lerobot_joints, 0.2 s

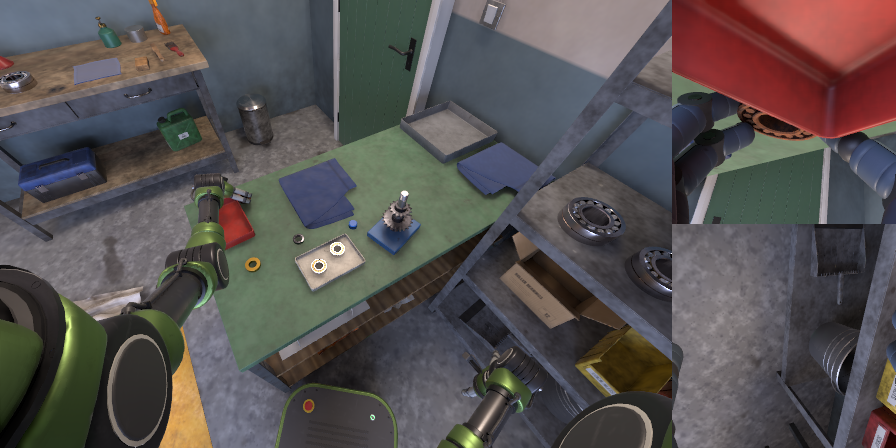R joints 41 -20 105 0 -100 0, 288 -398 722, 32 -28 -91, 68 -60 42, 126, tips 0 -75 146, 12 74 147, -12 74 147. L joints 25 39 44 -8 -38 -117, 760 477 845, 49 -28 -82, 35 93 -11, 41, tips 0 29 144, 12 -32 147, -12 -26 146. Torso joints 646. Base. Camera 106 12 1642, 58 9 -81, 15 -99 0
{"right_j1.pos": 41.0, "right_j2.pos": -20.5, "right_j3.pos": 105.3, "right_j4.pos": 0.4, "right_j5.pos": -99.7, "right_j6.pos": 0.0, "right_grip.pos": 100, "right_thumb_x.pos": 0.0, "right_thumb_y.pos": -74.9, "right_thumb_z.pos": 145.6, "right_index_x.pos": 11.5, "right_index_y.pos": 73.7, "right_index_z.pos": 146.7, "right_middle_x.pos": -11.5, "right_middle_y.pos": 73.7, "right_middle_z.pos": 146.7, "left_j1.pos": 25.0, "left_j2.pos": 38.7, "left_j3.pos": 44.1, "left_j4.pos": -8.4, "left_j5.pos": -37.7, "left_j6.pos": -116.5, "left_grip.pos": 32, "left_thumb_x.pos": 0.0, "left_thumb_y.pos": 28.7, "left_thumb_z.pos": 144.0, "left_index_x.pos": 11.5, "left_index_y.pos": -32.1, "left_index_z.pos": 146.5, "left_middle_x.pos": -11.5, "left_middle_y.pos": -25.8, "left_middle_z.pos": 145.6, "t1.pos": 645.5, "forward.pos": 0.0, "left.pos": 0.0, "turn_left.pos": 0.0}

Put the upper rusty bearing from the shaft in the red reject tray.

{"right_j1.pos": 41.1, "right_j2.pos": -20.5, "right_j3.pos": 105.3, "right_j4.pos": 0.4, "right_j5.pos": -99.7, "right_j6.pos": -0.1, "right_grip.pos": 100, "right_thumb_x.pos": 0.0, "right_thumb_y.pos": -74.8, "right_thumb_z.pos": 145.6, "right_index_x.pos": 11.5, "right_index_y.pos": 73.6, "right_index_z.pos": 146.7, "right_middle_x.pos": -11.5, "right_middle_y.pos": 73.6, "right_middle_z.pos": 146.7, "left_j1.pos": 25.2, "left_j2.pos": 36.5, "left_j3.pos": 55.1, "left_j4.pos": -6.9, "left_j5.pos": -46.3, "left_j6.pos": -118.6, "left_grip.pos": 20, "left_thumb_x.pos": 0.0, "left_thumb_y.pos": 4.7, "left_thumb_z.pos": 135.9, "left_index_x.pos": 11.5, "left_index_y.pos": -4.9, "left_index_z.pos": 138.4, "left_middle_x.pos": -11.5, "left_middle_y.pos": -9.2, "left_middle_z.pos": 140.6, "t1.pos": 645.6, "forward.pos": -0.2, "left.pos": 0.2, "turn_left.pos": 0.0}
